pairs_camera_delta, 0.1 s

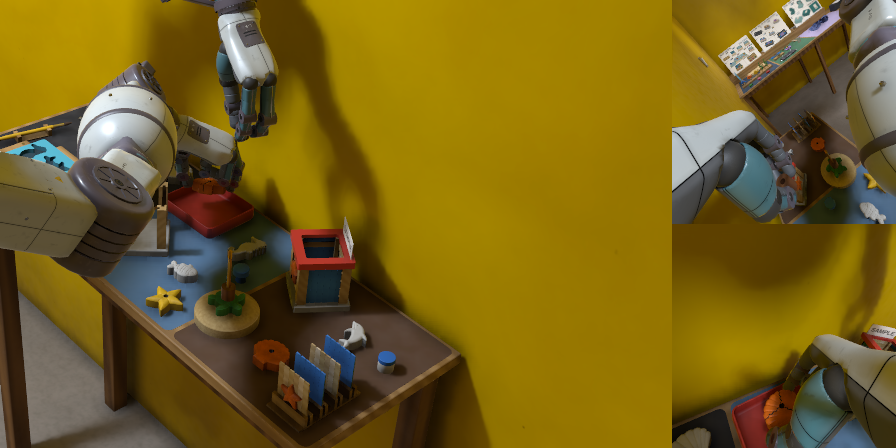R -222 -75 1972, -7 59 81, 99 11 0, 34, tips 21 20 153, 21 94 155, 9 55 78. L -142 -153 1720, -10 81 58, -57 -52 63, 11, tips 22 -40 153, 34 -72 154, 9 -71 154. Base. Camera 1166, 10 -81 -58

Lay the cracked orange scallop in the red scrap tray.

R: position x=-5 y=+18 z=+17 rotation rx=+1.2 ry=+0.4 rz=-0.2 grip=-15 thumb thumb_x=+0 thumb_y=+11 thumb_z=-1 index index_x=+1 index_y=-11 index_z=-1 middle middle_x=+0 middle_y=+0 middle_z=+0 | L: position x=+0 y=+0 z=+0 grip=-11 thumb thumb_x=+1 thumb_y=-9 thumb_z=-2 index index_x=-1 index_y=+6 index_z=-2 middle middle_x=+0 middle_y=+3 middle_z=-2
